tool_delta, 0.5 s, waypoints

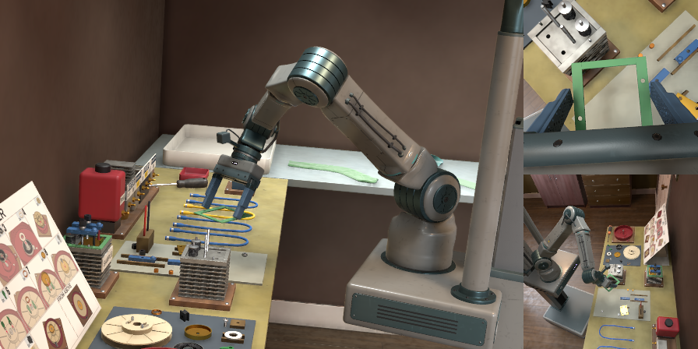R -49 544 1851, -33 87 -37, -73 2 68, 93. Base. Camera 1533, 2 24 97, 100 -8 0

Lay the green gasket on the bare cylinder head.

R588455507468501555498 B500500500
